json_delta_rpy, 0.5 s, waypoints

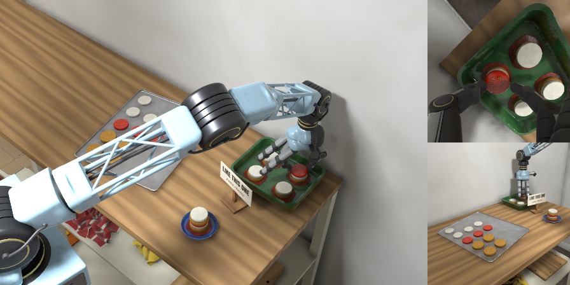R 944 -66 928, -1 1 -100, -84 54 1, 44, tips 0 -35 176, 30 125 157, 0 33 178, -30 125 157. Base. Camera -40 -786 2195, 46 54 -70, 76 -64 1

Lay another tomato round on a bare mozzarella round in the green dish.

{"arm": {"position": {"x": -89.0, "y": 165.5, "z": 22.9}, "thumb": {"thumb_x": 0.0, "thumb_y": -0.2, "thumb_z": -0.1}, "index": {"index_x": 0.0, "index_y": 0.4, "index_z": -0.4}, "middle": {"middle_x": 0.0, "middle_y": 0.2, "middle_z": -0.1}, "ring": {"ring_x": 0.0, "ring_y": -0.1, "ring_z": 0.2}}}
